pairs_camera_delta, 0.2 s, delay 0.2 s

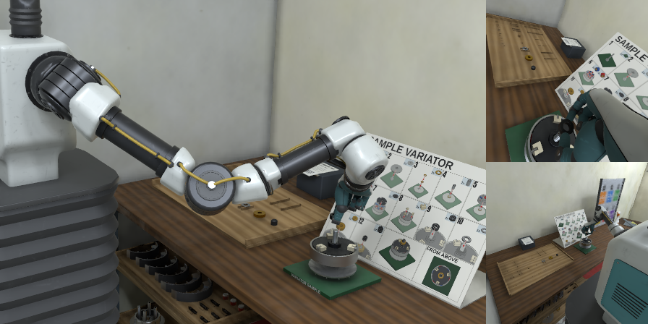R 207 129 1569, -24 89 38, 23 -33 92, 11, tips 17 28 106, 18 64 109, 6 44 66, -10 42 59, -22 40 53. Base. Camera 761, 4 -95 -32

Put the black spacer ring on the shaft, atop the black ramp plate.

position x=+0 y=+2 z=+1 rotation rx=-0.1 ry=+0.1 rz=-0.1 grip=-3 thumb thumb_x=+1 thumb_y=+2 thumb_z=-1 index index_x=+1 index_y=-5 index_z=-2 middle middle_x=+0 middle_y=+0 middle_z=+0 ring ring_x=+0 ring_y=+0 ring_z=+0 little little_x=+1 little_y=+0 little_z=+0 | base forward=+0 left=+0 turn_left=+0.0
